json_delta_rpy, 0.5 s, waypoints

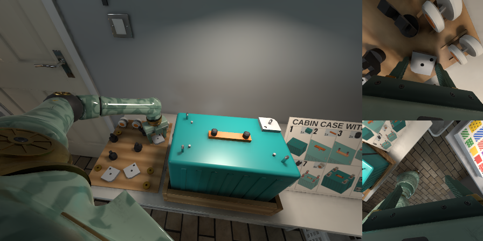R 415 -390 501, 0 0 -100, 0 -100 0, 110. L 439 435 24, 0 0 -100, 93 -38 0, 68. Base. Head 38 45. Camera 143 50 624, 56 43 -71, 61 -79 0

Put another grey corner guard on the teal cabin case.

{"right": {"position": {"x": -0.1, "y": -0.2, "z": -0.1}}, "left": {"position": {"x": -0.1, "y": 0.0, "z": -1.2}, "rotation": {"roll": 0.2, "pitch": -0.2, "yaw": 0.0}, "grip": 0.14}, "base": {"forward": 0.1, "left": -0.2, "turn_left": 0.0}}
